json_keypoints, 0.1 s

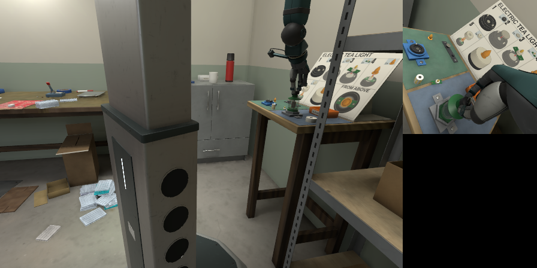R 565 2 903, 0 0 -100, 100 -3 0, 7, tips 16 32 124, 15 62 125, 6 45 77. Base. Camera -270 -431 1034, 58 73 -36, 79 -61 2
{"arm": {"points": [565.2, 2.2, 1023.4, 551.8, 2.6, 903.4, 578.5, 1.9, 903.4], "thumb": [16.2, 31.9, 123.5], "index": [15.3, 62.2, 125.3], "middle": [5.8, 45.0, 77.0]}, "base": [0.0, 0.0, 0.000]}

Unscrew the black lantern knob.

{"arm": {"points": [564.8, 2.4, 1023.3, 554.7, 2.6, 903.3, 574.7, 2.0, 903.3], "thumb": [14.1, 43.7, 121.0], "index": [17.0, 49.9, 122.4], "middle": [5.8, 45.0, 77.1]}}
